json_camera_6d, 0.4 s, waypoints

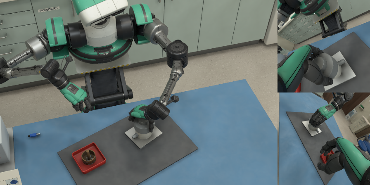R -241 61 1656, 2 68 74, 90 31 -30, 28, tips 15 25 125, 24 68 126, 6 68 125, -10 40 66, -21 39 60. L 23 130 1701, 0 67 74, 63 57 -52, 76, tips 14 -1 125, 21 -93 127, 3 -91 126, -12 -90 122, -28 -92 108. Base. Camera 2294, -1 -67 -74
{"right": {"position": [-0.241, 0.061, 1.656], "rotation": [0.432, -0.670, 0.604, 0.902, 0.309, -0.303], "gripper": 0.028, "thumb": [0.015, 0.025, 0.125], "index": [0.024, 0.068, 0.126], "middle": [0.006, 0.068, 0.125], "ring": [-0.010, 0.040, 0.066], "little": [-0.021, 0.039, 0.060]}, "left": {"position": [0.023, 0.130, 1.701], "rotation": [0.773, -0.469, 0.428, 0.635, 0.571, -0.520], "gripper": 0.076, "thumb": [0.014, -0.001, 0.125], "index": [0.021, -0.093, 0.127], "middle": [0.003, -0.091, 0.126], "ring": [-0.012, -0.090, 0.122], "little": [-0.028, -0.092, 0.108]}, "base": [0.000, 0.000, 0.000]}

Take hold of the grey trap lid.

{"right": {"position": [-0.240, 0.061, 1.656], "rotation": [0.432, -0.669, 0.604, 0.902, 0.309, -0.302], "gripper": 0.027, "thumb": [0.015, 0.025, 0.125], "index": [0.024, 0.069, 0.125], "middle": [0.006, 0.068, 0.125], "ring": [-0.010, 0.040, 0.065], "little": [-0.021, 0.039, 0.059]}, "left": {"position": [0.024, 0.130, 1.703], "rotation": [0.773, -0.473, 0.424, 0.635, 0.569, -0.523], "gripper": 0.065, "thumb": [0.013, 0.000, 0.125], "index": [0.021, -0.094, 0.127], "middle": [0.003, -0.092, 0.126], "ring": [-0.012, -0.091, 0.122], "little": [-0.028, -0.092, 0.109]}, "base": [0.000, 0.000, 0.000]}
